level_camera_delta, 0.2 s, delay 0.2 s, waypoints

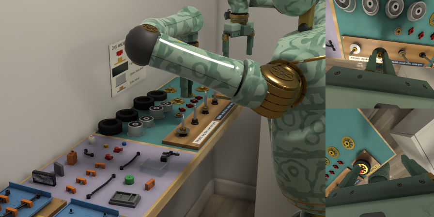R 274 428 1664, 0 100 0, 81 0 58, 110. L 65 446 1296, 0 100 0, 52 0 86, 17. Camera 558, -1 36 93, 100 1 0

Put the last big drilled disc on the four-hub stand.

R500501500 L524506490499500499492
